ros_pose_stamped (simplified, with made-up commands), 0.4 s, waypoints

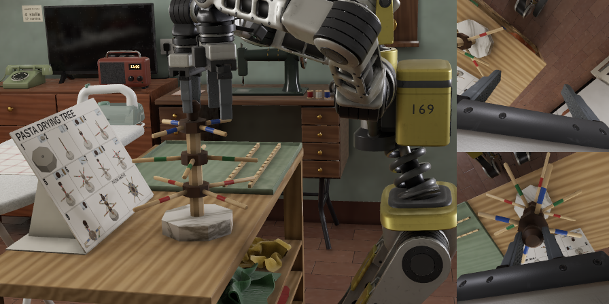R 428 93 1089, 0 0 -100, 13 99 0, 34. L 299 345 1135, 0 0 -100, -42 91 0, 110. Base. Camera -48 1684 1391, 24 -94 -24, -97 -23 -4
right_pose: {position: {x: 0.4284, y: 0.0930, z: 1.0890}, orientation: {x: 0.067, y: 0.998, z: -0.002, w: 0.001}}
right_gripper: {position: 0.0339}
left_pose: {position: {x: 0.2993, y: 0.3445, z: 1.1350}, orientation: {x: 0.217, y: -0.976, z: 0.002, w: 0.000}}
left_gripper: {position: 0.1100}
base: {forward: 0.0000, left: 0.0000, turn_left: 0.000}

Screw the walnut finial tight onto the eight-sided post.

right_pose: {position: {x: 0.4283, y: 0.0930, z: 1.0880}, orientation: {x: 0.488, y: 0.873, z: -0.003, w: 0.000}}
right_gripper: {position: 0.0250}
left_pose: {position: {x: 0.2995, y: 0.3446, z: 1.1349}, orientation: {x: 0.217, y: -0.976, z: 0.002, w: 0.000}}
